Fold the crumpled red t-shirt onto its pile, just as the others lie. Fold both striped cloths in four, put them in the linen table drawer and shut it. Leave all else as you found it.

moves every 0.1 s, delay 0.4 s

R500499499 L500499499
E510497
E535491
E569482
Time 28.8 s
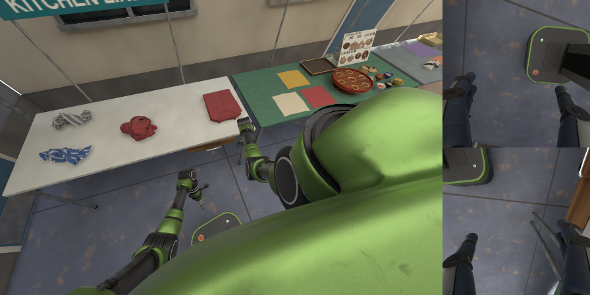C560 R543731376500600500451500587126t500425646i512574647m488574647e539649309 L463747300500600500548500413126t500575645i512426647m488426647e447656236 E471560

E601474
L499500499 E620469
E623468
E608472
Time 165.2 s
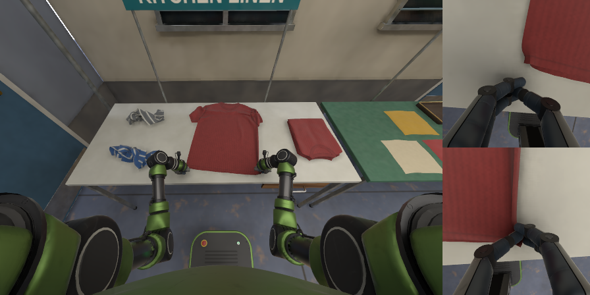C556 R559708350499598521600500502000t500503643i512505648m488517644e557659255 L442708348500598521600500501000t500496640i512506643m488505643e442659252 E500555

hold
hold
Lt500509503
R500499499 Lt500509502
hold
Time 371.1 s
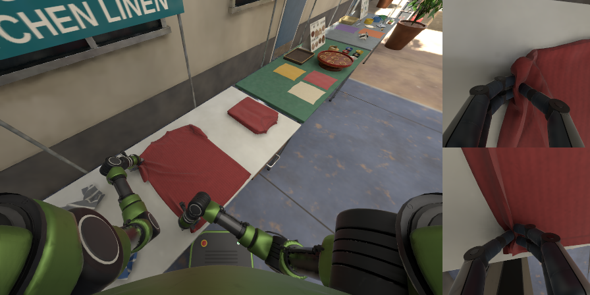C556 R462711278497600503580501560000t500489645i512504646m488505646e553660244 L368708358471592528571500571000t500511644i512493647m488494647e427656264 E500555

R506482504494500506500t500530481 L510476508493500508500
R508482506494500506500 L513476510492500508500
R509482507494500506500 L515476513492500508500
R510484508494500506500 L516478514491500508500
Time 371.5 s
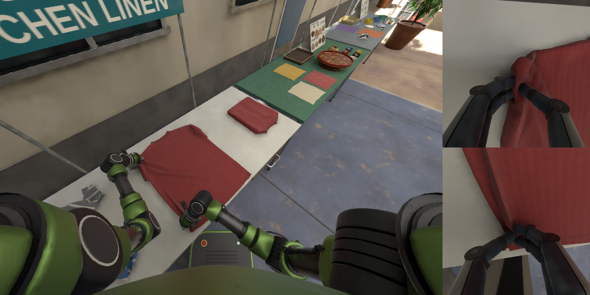C556 R463709279495600500580504560000t500491644i512503646m488503645e553660244 L369704359468591525571506570000t500511644i512493647m488494647e427656265 E500555

R511485509494500506500 L518481516492500508500
R512487510494500506500 L520484517492500508500
R513489511494500506500 L521486519492500508500
R513492511494500506500 L522489520492500508500
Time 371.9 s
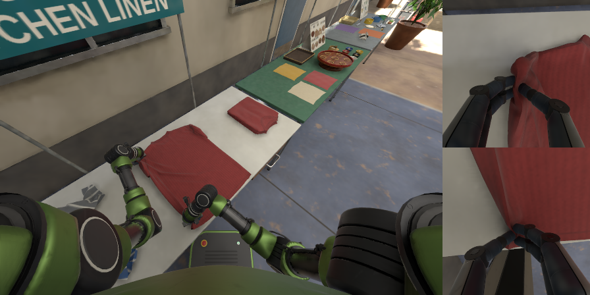C556 R465704281488599493579514559000t500491644i512503646m488503645e554660243 L372697362460590517570518569000t500511644i512492647m488494647e428655268 E500555

R513493511494500506500 L523492520493500508500
R513495512494500506500 L523495520493500508500
R514497512494500506500 L523497520493500508500
R514499512494500506500 L523500520493500508500
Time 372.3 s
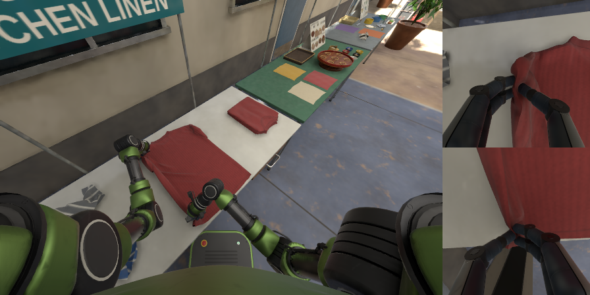C556 R468700284481597487578523558000t500491644i512503646m488503645e555660243 L378692368452587509568530567000t500510643i512492647m488494647e429653273 E500555

R514501512494500506500 L523503520493500508500
R513503511494500506500 L523505520493500508500
R513505511494500506500 L522508519492500508500
R512507510494500506500 L521511518492500508500
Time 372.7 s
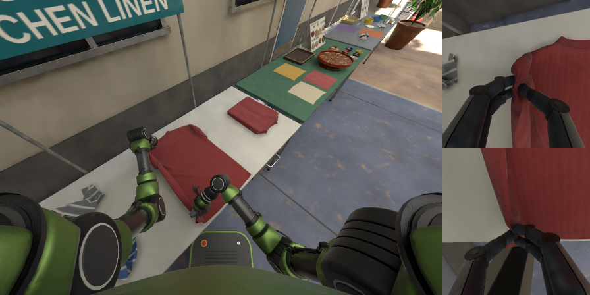C556 R472698288475595480576532556000t500491644i512503646m488503645e555660243 L385691374445583502565541564000t500510643i512492647m488494647e431651280 E500555

R511509510494500506500 L519514517492500508500
R510511509494500506500 L518518515491501509500t500472483
R509512508493500507500 L516520513491501509500
R508513506493500507500 L513521510492500509500
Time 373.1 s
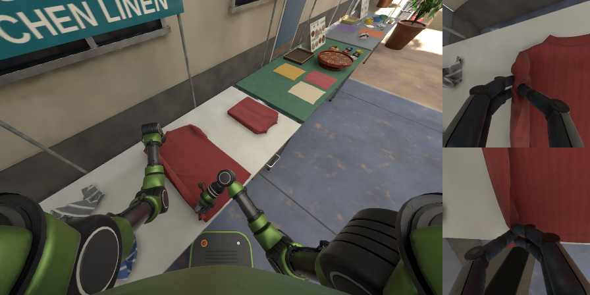C556 R476699291469591474574541554000t500491644i512503646m488503645e554660243 L391693380438578495560552561000t500510643i512492647m488494647e434648287 E500555

R506512505494500506500 L510520507493500508500
R504510502495500505500 L507516504494500506500
R503507501 L505511502496501504500
R502505500 L503506501498501502500
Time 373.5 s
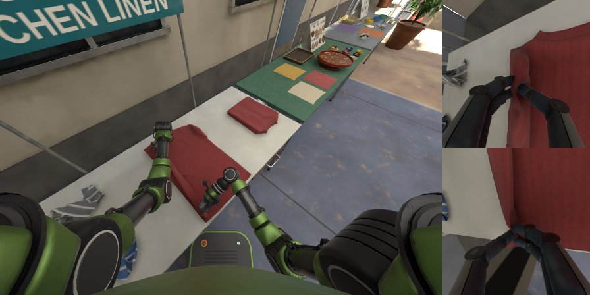C556 R479703294462587467571550550000t500491644i512503646m488503645e553660245 L396699385430571488555563555000t500509643i512492647m488494647e437643296 E500555

hold
hold
R500500499500500501500 L501499499500500500500
hold
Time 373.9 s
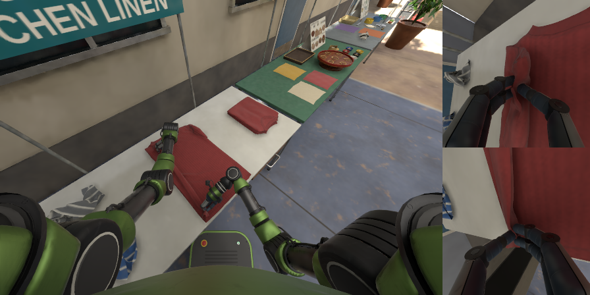C556 R480706295458583463568556548000t500491644i512503646m488503645e553659246 L398704387426565483550570550000t500509643i512492647m488494647e438638302 E500555

hold
L500499499
hold
hold
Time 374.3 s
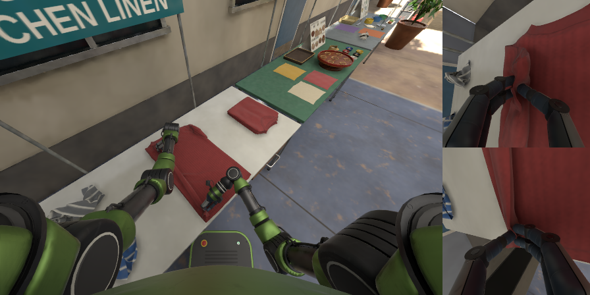C556 R480706295457582462567557547000t500491644i512503646m488503645e553659247 L398704387426565483550571550000t500509643i512492647m488494647e439638303 E500555

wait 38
Rt500527483i500479487m500481489 Lt500475485i500524486m500524485
Rt500512492i500495495m500497496 Lt500490494i500509493m500508493
Rt500488500i500518500m500519501 Lt500513502i500486499m500485499
Rt500475502i500525501m500526502 Lt500525503i500476499m500476499
Rt500472502i500530501m500529502 Lt500527503i500474500m500474500
R501499500t500484501i500518501m500517501 Lt500516501i500484500m500483500
Rt500495500i500508500 Lt500505500i500494500m500494500
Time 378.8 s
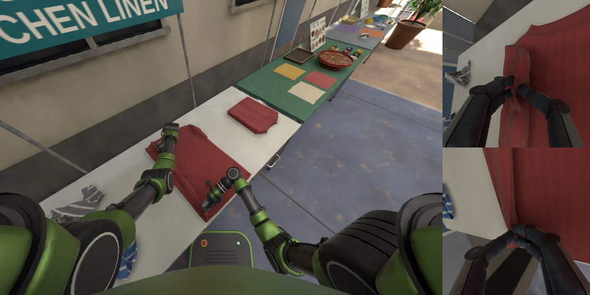C556 R480706295457582462567557547000t500491644i512504645m488503645e553659247 L398704387426565483550571550000t500509642i512492647m488493647e439638303 E500555

Ri500501500m500502500
R500499499 Lt500499500
hold
Li500501500
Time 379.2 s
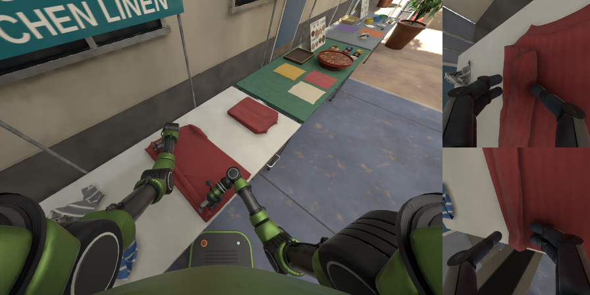C556 R480706295457582462567557547049t500466645i512532646m488532646e553659247 L398704387426565483550571550050t500534645i512467646m488468646e439638303 E500555

R501499499
hold
hold
R501498499
L501498499
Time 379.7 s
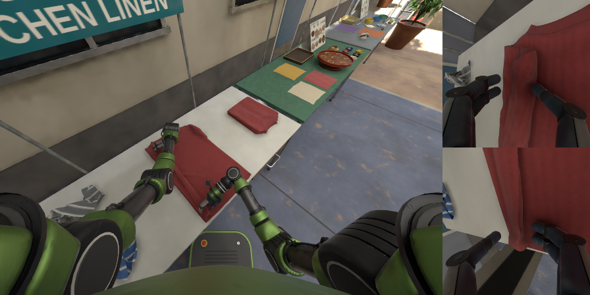C556 R480706295457582462567557547051t500466645i512533646m488533646e553659247 L398704387426565483550571550051t500534645i512467646m488467646e439638303 E500555

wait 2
R500499500 L500498499
hold
R500498500
hold
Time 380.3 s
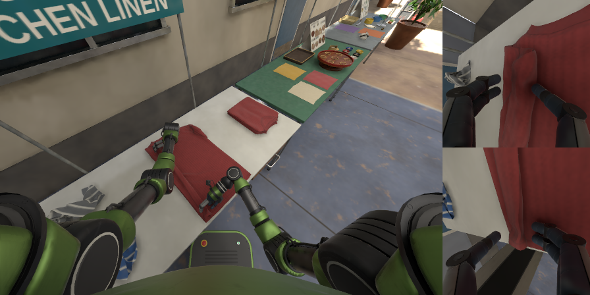C556 R480705295457582462567557547051t500466645i512533646m488533646e553659247 L399704387426565483550571550050t500534645i512467646m488467646e439638303 E500555

R501498499
hold
R501499499 L501498499
hold
R501498500
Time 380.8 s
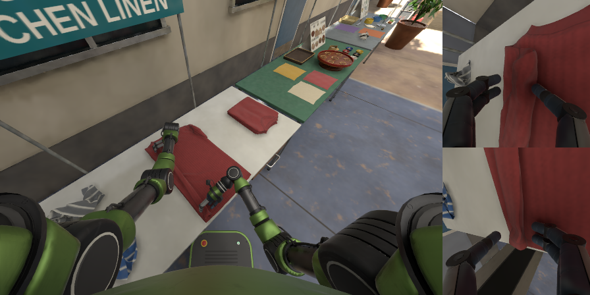C556 R480705295457582462567557547051t500466645i512533646m488533646e553659247 L398704387426565483550571550050t500534645i512467646m488467646e439638303 E500555

hold
R501497500 L502497499
R503494501 L504495500
R505490503 L508492501
R507485505 L513489502
R510481508500501500500 L518485503
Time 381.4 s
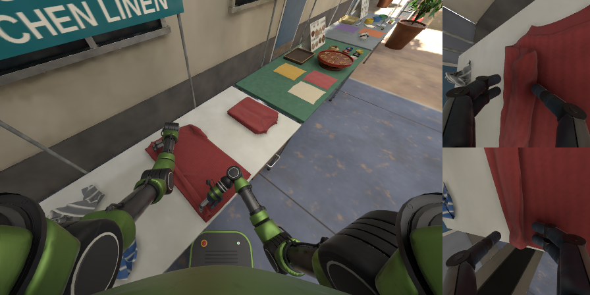C556 R480705296457582462567557547051t500466645i512533646m488533646e553659247 L398704387426565483550571550050t500534645i512467646m488467646e439638303 E500555

R513478511501502499500 L522482503501500499500
R515476514502503499500 L525479502502501497500
R518476518503506498500 L527477500504502494500
R521477523505509496500 L528475497506504491500
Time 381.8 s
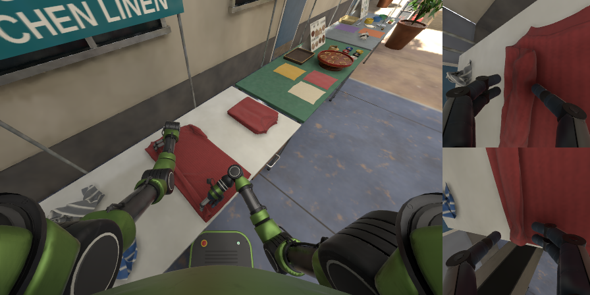C556 R481702297457582462567557547051t500466645i512533646m488533646e553659247 L400702387426565483550571550050t500534645i512467646m488467646e440638303 E500555

R523478527507513495500 L530473495508505487500
R525479530508515494500 L531472493510506485500
R526479532509516494500 L531471492511507483500
R526480532509516493500 L530472492511507483500
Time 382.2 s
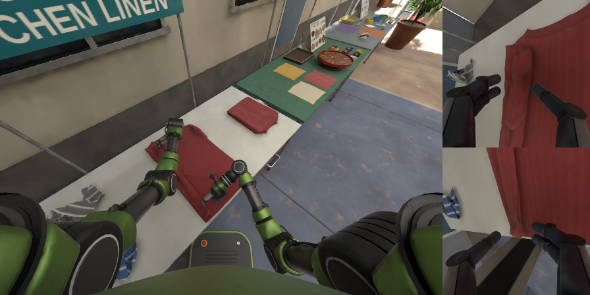C556 R486695301457583465569556546051t500466645i512533646m488533646e553659247 L408696388427567485553568551050t500534645i512467646m488467646e442639301 E500555

R524481530508515494500 L528474493510506484500
R521484526507514495500 L524478494508505486500
R516488520506511496500 L518483495506504490500
R511492513504507497500 L512488496504503493500
